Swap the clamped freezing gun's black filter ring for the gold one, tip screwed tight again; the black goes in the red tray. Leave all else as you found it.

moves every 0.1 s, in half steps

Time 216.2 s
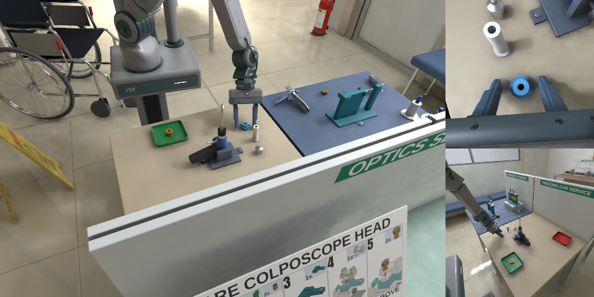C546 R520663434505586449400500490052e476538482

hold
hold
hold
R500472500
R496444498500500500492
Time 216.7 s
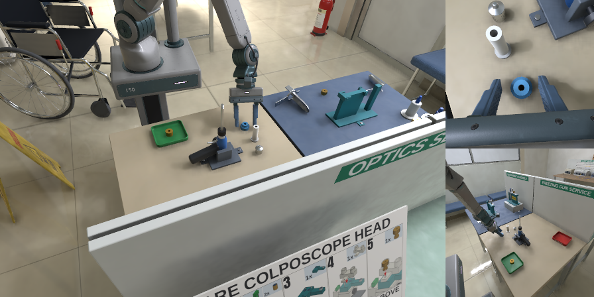C546 R520660434505586449400500490049e474537482

R479420488
R460418472
R438430458
R425448447
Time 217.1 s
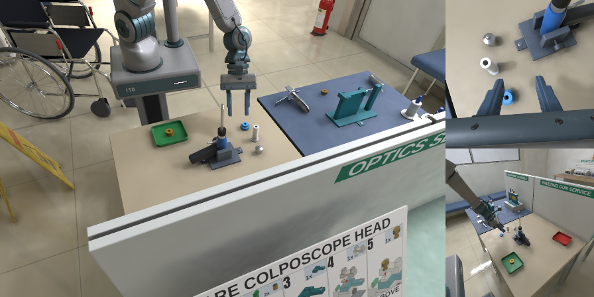C546 R510644428505586449400500490044e460527483

R423458438
R432464428
R454476414
R481488405
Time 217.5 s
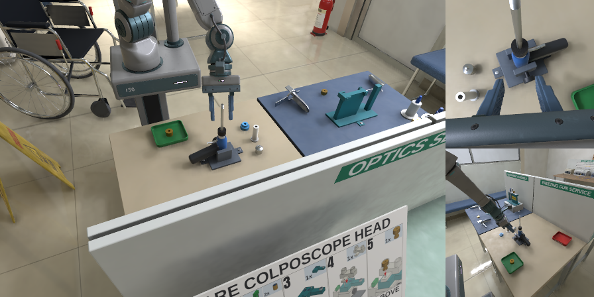C546 R498638412505586449400500490044e450523480

R499498413
R504498431
R504498464
R501500487
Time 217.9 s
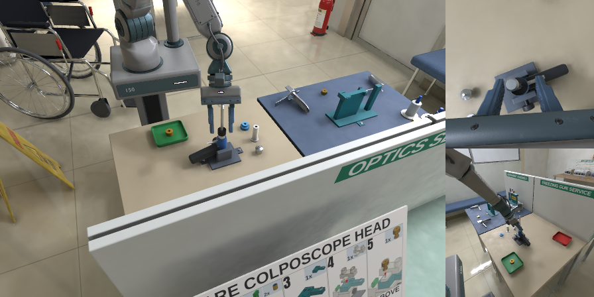C546 R499638400504586449400499490044e450526472

hold
R500498500499500497460
R500500500501500498460
R500500500500500500461
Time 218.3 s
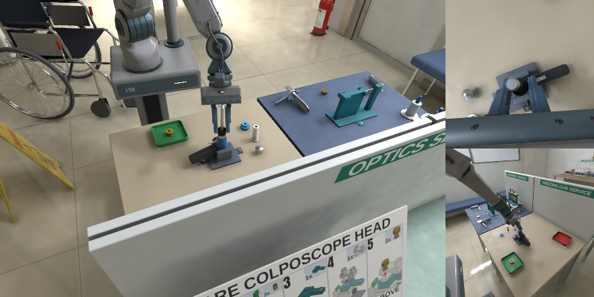C546 R499638400505586449400500490023e449526472

hold
hold
hold
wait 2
R500476500
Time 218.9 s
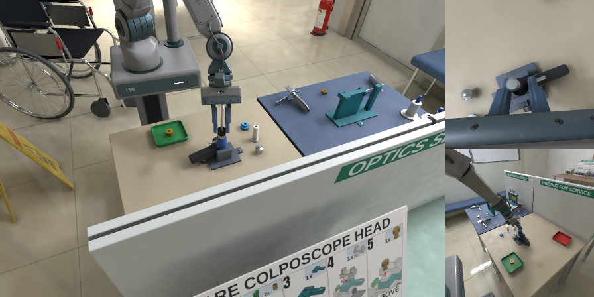C546 R499638400505586449400500490023e450526472

R500450500
R500426500
R500418500
R500412500
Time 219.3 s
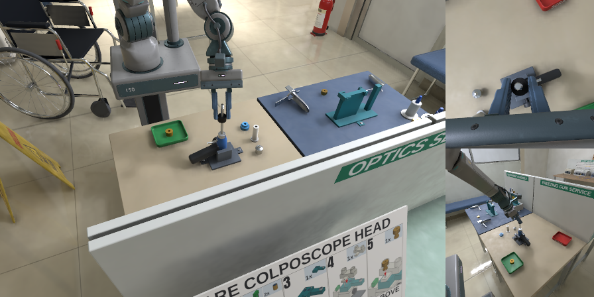C546 R499622400505586449400500490023e443522476

R500414500
R500424500
R501438498
R501462498
